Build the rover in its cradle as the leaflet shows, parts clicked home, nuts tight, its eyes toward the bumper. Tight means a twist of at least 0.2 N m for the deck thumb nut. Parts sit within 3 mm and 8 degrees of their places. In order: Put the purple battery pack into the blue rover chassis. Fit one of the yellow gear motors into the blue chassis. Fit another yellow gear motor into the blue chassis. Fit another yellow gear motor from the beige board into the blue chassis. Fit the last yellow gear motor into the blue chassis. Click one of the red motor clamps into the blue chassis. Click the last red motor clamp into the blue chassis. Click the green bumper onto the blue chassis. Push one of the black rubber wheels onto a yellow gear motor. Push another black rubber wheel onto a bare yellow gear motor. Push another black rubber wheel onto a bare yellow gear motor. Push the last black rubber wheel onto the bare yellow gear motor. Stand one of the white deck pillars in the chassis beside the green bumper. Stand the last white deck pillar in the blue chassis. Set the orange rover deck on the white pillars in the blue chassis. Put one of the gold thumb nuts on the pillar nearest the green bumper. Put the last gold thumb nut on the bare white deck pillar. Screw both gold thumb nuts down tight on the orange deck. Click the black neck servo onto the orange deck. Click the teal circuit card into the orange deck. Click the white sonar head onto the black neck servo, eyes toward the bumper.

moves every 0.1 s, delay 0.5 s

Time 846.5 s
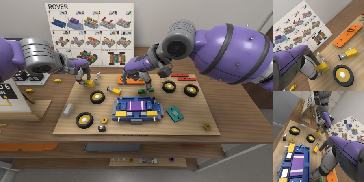C551 R503587326500600500410500544052t515501624i515592625m507544575r490541566e593548288 L448598341500600502485502401005t515468624i516440626m507455563r489457555e392523269 E500550

hold
L500500500500500500500
hold
hold
L501502500
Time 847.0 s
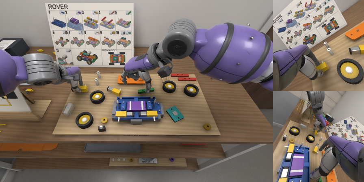C551 R503587326500600500410500544052t515501624i515592625m507544575r490541566e593548288 L442605339500600502509502400005t515468624i516440626m507455563r489457555e391528268 E500550

L501503500499500500500
L501504500
L500503500
L500502500
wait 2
R500494502494502502500 Lt503479492i504521491
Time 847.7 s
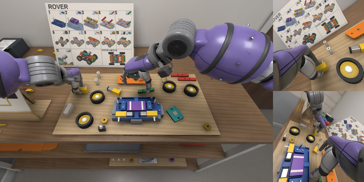C551 R503587326500600500410500544052t515501624i515592625m507544575r490541566e593548288 L442607339500600501509501400005t515468624i516440626m507455563r489457555e392528268 E500550

R500488505489503505500 Lt501493498i501508498
R501484507485504507500 Lt500501500i500499500
R501483508484505507500 Lt500501500i499499500
R500482508483505507500 L500499500t500501500i500498500
R499482507483505507500 Lt500502500i500498500
R500482507483505508500 L500498500t500505500i500494500m500500502r500501502
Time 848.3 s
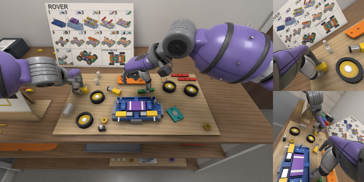C550 R503586326499600497411500545052t515501624i515592625m507544575r490541566e592548288 L442607339500600501509501400005t515468624i516440626m507455563r489457555e392529268 E500550

R500482506484505508500 L500497500t500506500r500501505
R501482506483505508500 L500494500t500503500m500501507
R501482506483505507500 L500491500499501500500m500501504r500501505
R500483506483505507500 L500489500m500501507r500501505e499493498
R500483506484505508500 L500489500499502500500t501501500i500499499m500500505e499492498
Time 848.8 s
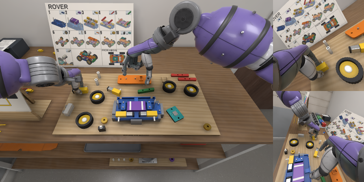C551 R502576329484593467415504552052t515501624i515592625m507544575r490541566e589547290 L442607339500600501509501400010t515471624i515437626m507455563r489457555e392528268 E500550

R500483505483505508500 L500490500m500500505r501501504e498494497
R501484505483505507500 L500492499t500501500e498497497
R501483505483505507500 Le499496499
R500483505483505508500
R500484505483505508500e495501502
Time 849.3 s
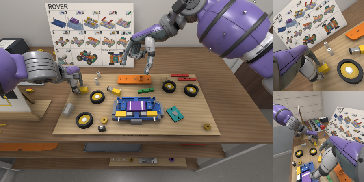C551 R502566332468576443419509558052t515501624i515592625m507544575r490541566e585547292 L442603339500600501508501400016t515475624i515431626m507457570r490459563e391526267 E500550

R500482505484505508500e496499501
R500484504483505507500e497501501
R500485503483504507500e497504500
R500484503483504508500e498504500
R500484504483505508500
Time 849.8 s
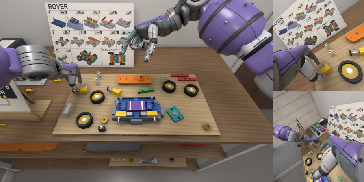C551 R501556333453550427423516561052t515501624i515592625m507544575r490541566e582547294 L442600339500600500506500400017t515476624i515430625m507457574r491460566e391524267 E500550

R500485504483505508500
R500485504483505507500
R500488505483505507500
R499492506484505507500
R499499507486504507500
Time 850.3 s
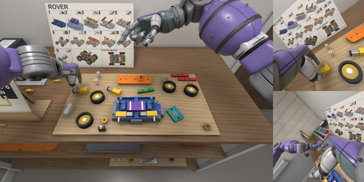C550 R501546335442520421425525561052t515501624i515592625m507544575r490541566e580549294 L442600339500600500506500400017t515476624i515430625m507457574r491460566e391524267 E500550

R498503507489504506500
R499505505493502503500
hold
hold
hold
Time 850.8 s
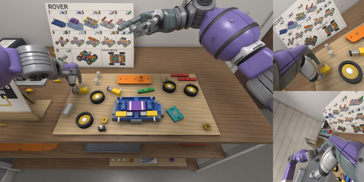C550 R501539338435491424427533559052t515501624i515592625m507544575r490541566e580552293 L442600339500600500506500400017t515476624i515430625m507457574r491460566e391524267 E500550

L500507500
L500514500500499500500t500498500i500501500
L500517500t500495500i500503500
L500515500
L500509500t500496500i500504500
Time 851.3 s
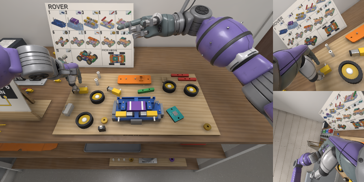C550 R500540340433480428427535558052t515501624i515592625m507544575r490541566e579555292 L442600339500600500506500400017t515476624i515430625m507457574r491460566e391524267 E500550

Lt500496500i500504500
hold
Lt500497500i500504500
Lt500496500i500504500
Lt500501500i499500500
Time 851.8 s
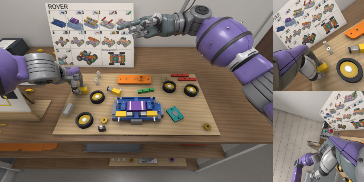C551 R500540340433480428427535558052t515501624i515592625m507544575r490541566e579555292 L442607339500600500507500400012t515471624i515433625m507457574r491460566e392527268 E500550

R497500500 L500499500t501491497i501509497m500500499r500500499
R485501502 L501491500500503501500t502480493i503519493m500500497r500500497
R473503504 L503481499499507503500t503473489i505526489
R470506501 L505479498499512505500m500500497r500500497
R474507497 L508483498499516507500t503474489m500500497r500500497
R486505497 L509486497499517508500i505525489m500500497
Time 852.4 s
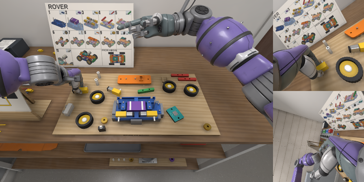C550 R500540340433480428427535558052t515501624i515592625m507544575r490541566e579555292 L442607339500600500507500400007t515469625i515436625m507457574r491460566e392527268 E500550

Re498501500 L509485497499518509500m500500497r499500497e503486502
R500500500 L508486497499518508500m500500497r499500497e504485502
L509485497500518508500e502493501
L509486497500518508500t502475489m500500497r500499497e501497500
L508486497500518509500e500497500
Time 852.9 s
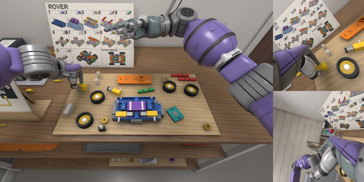C550 R488542340434480428426535558052t515501624i515592625m507544575r490541566e572556294 L444599338491600500488499401004t516466624i515438625m507456569r491459562e392523268 E500550

L507486497501518509500e501495500
L507484497503517508500m500499498r500499499e501489498
L506487496504517508500e500492497
L506484496505517508500
L506485496506517508500
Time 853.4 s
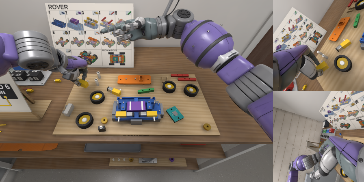C551 R487542340433480428427536558052t515501624i515592625m507544575r490541566e572556294 L448591337477597505457494410004t515466624i515438625m507456565r490459557e393518268 E500550

L506485496506517508500
L506486496506517508500e497500495
L505485497506517509500e495502494
L504486497506517509500e496500494
L505486496506516508500
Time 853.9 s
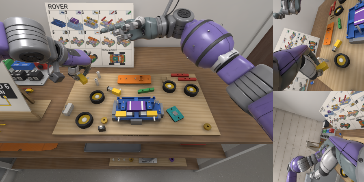C551 R487542340433480428427535558052t515501624i515592625m507544575r490541566e572556294 L451584336467592518435491425004t515466623i515438625m507455563r490458556e392515267 E500550

L505486496506516508500
L505486496506517508500
L504485497506517508500e495503493
L504486497506517508500
L504486496506517508500
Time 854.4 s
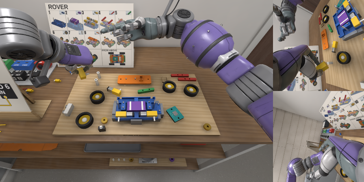C551 R487542340433480428427536558052t515501624i515592625m507544575r490541566e572556294 L453575335462582542415486450004t515466623i515438625m507455563r490458556e390514263 E500550

L504486497506516508500
L503491498503510505500
hold
hold
L500500501500500500500
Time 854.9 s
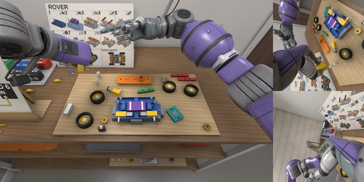C550 R487543340433480428427535558052t515501624i515592625m507544575r490541566e572557294 L456568334466572560406478472004t515466623i515438625m507455563r490458556e388515260 E500550

hold
L500499500501501500500
L501494498503507503500e497504496
L503489497505513507500e496504495
L504487497506516508500
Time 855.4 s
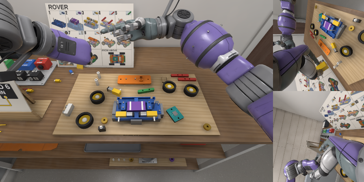C551 R487543340433480428427535558052t515501624i515592625m507544575r490541566e572557294 L457564333470567568405472486004t515466623i515438625m507455563r490458556e388514259 E500550

L504486497506517508500
L503485497506517508500
L503485497506517508500
L503486498506517509500e497503496
L503486498506517509500
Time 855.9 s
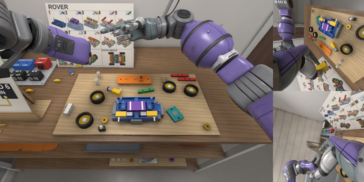C550 R487543340433480428427535558052t515501624i515592625m507544575r490541566e572557294 L459560333477560576406466498004t515466623i515438625m507455563r490458556e387515257 E500550

L503486498506517508500
L504485498506517508500
L503485498506517508500
L503485498506517508500
L503486498506517508500
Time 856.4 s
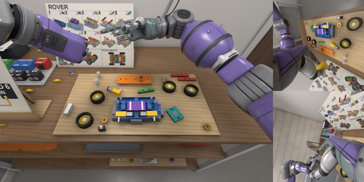C551 R487543340433480428427535558052t515501624i515592625m507544575r490541566e572557294 L461552332494549587416451522004t515466623i515438625m507455563r490458556e385515254 E500550

L503486499507517509500e500501501
L503485499507517509500e501502503
L503486499506517508500e502499503
L504486499506517508500
L504488498507517508500
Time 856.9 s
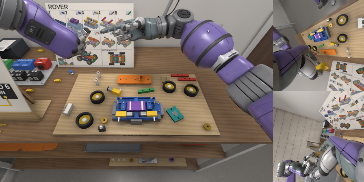C551 R487542340433480428427535558052t515501624i515592625m507544575r490541566e572556294 L463544331515540591434436539004t515466623i515438625m507455563r490458556e385514253 E500550

L506492498508516507500
L507497498508516506500
L508502497509517506500
L509506497510517505500
L510509497511516504500
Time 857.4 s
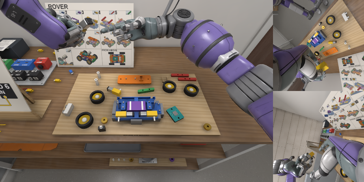C551 R487542340433480428427535558052t515501624i515592625m507544575r490541566e572556294 L466536330538533587458422547004t515466623i516438625m507455563r490458556e386514254 E500550

L511509498510515503500
L513508504507511502500
L515507511503506501500e508495514
L510505510
hold
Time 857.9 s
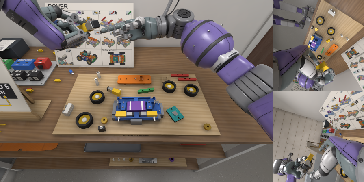C551 R487542340433480428427535558052t515501624i515592625m507544575r490541566e572556294 L471537328559523577480412542004t515466623i516438625m507455563r490458556e385516255 E500550

L500500500
hold
L500499500501500500500
L500500500
R502497498503499499500
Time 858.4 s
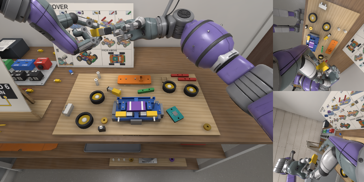C551 R487543340433480428427535558052t515501624i515592625m507544575r490541566e572556294 L477540331567520572486409539004t515466623i516438625m507455563r490458556e387516259 E500550

R505493495509498496500
R508493494514497494500
R509497493516495493500
R508503494516495492500
R506509495517495492500
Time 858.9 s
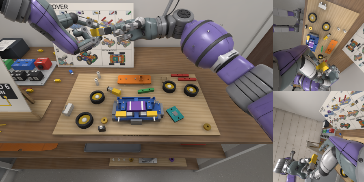C551 R488542340434481428426535558052t515501624i515592625m507544575r490541566e572556294 L477540331567520572486408538004t515466623i516438625m507455563r490458556e387516259 E500550

R504512496517495492500
R504515496517495492500
R504515496518495492500
R504516496517495493500
R503515496517495493500e506493500 L501497503497498500500
